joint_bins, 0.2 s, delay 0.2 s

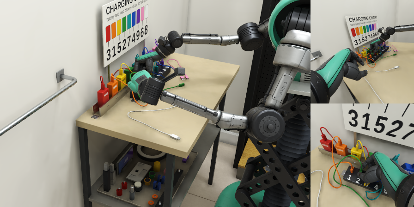R joints 45 7 -46 68 26 -50 51, 607 63 61, 0 48 -88, 100 -1 0, 2, tips 16 35 124, 16 59 126, 6 45 66, -10 41 58, -21 40 53. L joints 7 29 22 96 90 -82 -36, 455 304 163, 7 -62 -78, -79 45 -42, 8, tips 15 -31 125, 15 -64 125, 6 -44 74, -10 -40 66, -21 -39 60. Torso joints 309. Base. Camera 13 1311 744, 33 -80 -50, -91 -40 4

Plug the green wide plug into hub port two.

128 128 128 127 128 128 128 0 128 128 128 128 128 128 128 128 128 128 128 128 128 128 128 128 128 128 128 128 128 128 21 128 128 128 128 128 128 128 128 128 128 128 128 128 128 128 128 128 128 128
